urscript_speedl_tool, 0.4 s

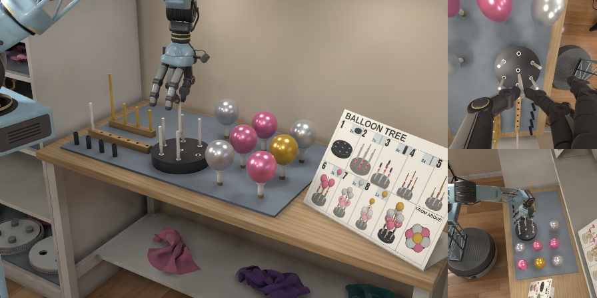R -142 670 1804, -5 100 -8, -53 -10 -84, 3, tips 0 -15 175, 30 95 176, 0 11 177, -30 95 176. Camera 910, 0 43 90, 100 0 0

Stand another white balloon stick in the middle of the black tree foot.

speedl(in_tool([-0.002, -0.008, 0.097, 0.03, 0.00, 0.00]), a=5)
rq_move(255)
set_thumb([0.000, 0.000, 0.000])
set_index([0.000, 0.000, 0.000])
set_middle([0.000, 0.000, 0.000])
set_ring([0.000, 0.000, 0.000])
